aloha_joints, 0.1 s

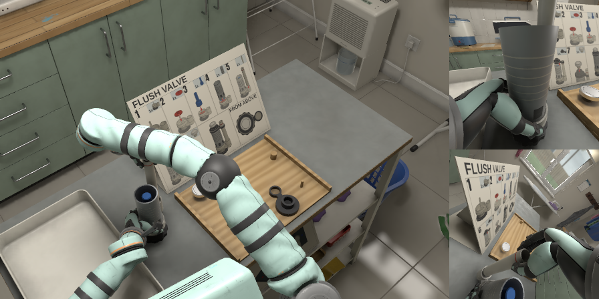R joints 133 31 -124 46 -122 142 -110, 615 -194 232, 0 -1 -100, -19 -98 1, 20, tips 13 23 104, 20 55 105, 6 56 105. L joints 76 18 -56 89 47 -73 124, 574 -152 48, 7 -68 -73, -99 -10 0, 63, tips 13 -2 105, 18 -77 105, 3 -77 105. Torso joints 181. Base. Camera -89 132 1129, 51 -42 -75, -63 -78 0
[1.329, 0.321, -0.986, 1.550, 0.824, -1.266, 2.161, 0.78, 0.013, -0.002, 0.105, 0.018, -0.077, 0.105, 0.003, -0.077, 0.105, 2.320, 0.534, -2.156, 0.808, -2.136, 2.487, -1.922, 0.25, 0.013, 0.023, 0.104, 0.020, 0.055, 0.105, 0.006, 0.056, 0.105, 0.181, 0.000, 0.000, 0.000]

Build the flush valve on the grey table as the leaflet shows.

[1.329, 0.321, -0.985, 1.551, 0.825, -1.267, 2.162, 0.59, 0.014, -0.023, 0.104, 0.017, -0.063, 0.105, 0.004, -0.070, 0.105, 2.320, 0.534, -2.156, 0.808, -2.136, 2.487, -1.922, 0.06, 0.014, 0.034, 0.102, 0.019, 0.050, 0.104, 0.006, 0.051, 0.103, 0.181, 0.000, 0.000, 0.000]
